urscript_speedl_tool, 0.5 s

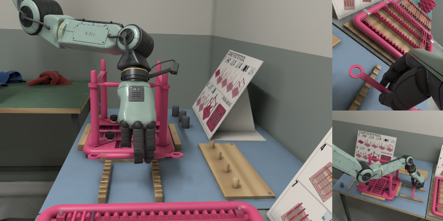R -44 296 696, -2 99 14, 9 14 -99, 9, tips 20 42 148, 31 70 150, 8 71 150, -13 51 68. Base. Camera 372, 1 27 96, 100 -3 0

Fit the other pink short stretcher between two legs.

speedl(in_tool([0.041, -0.143, -0.165, 0.03, 0.01, 0.00]), a=5)
rq_move(255)
set_thumb([0.000, 0.000, 0.000])
set_index([0.000, 0.000, 0.000])
set_middle([0.000, 0.000, 0.000])
set_ring([0.000, 0.000, 0.000])
set_base([0.000, 0.000, 0.000])
